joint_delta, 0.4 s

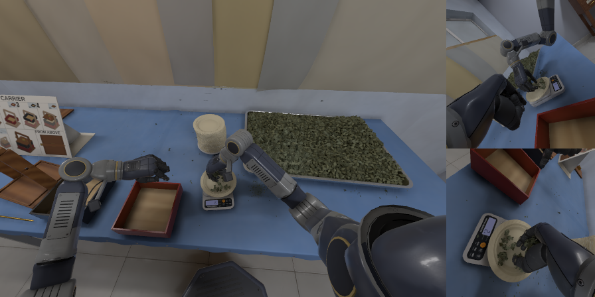R joints 28 39 -57 95 43 -92 -28, 462 -81 810, -3 -25 -97, 39 89 -24, 21, tips 15 28 124, 21 64 125, 4 63 125, -13 61 122, -27 70 110. L joints 56 38 -56 92 96 -86 -73, 452 119 899, 15 -49 -86, 1 87 -50, 0, tips 21 -44 80, 17 -47 124, 6 -43 75, -10 -40 66, -22 -38 60. Torso joints 521. Base. Head -12 47. Camera 111 -16 1382, 67 -14 -73, -21 -98 0

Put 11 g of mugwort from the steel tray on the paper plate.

R500500500500500500500501t500500500i500501500m500501500r500504500l500497499 Lt500500500i500499501m500500500r500500500l500500500 B500500500
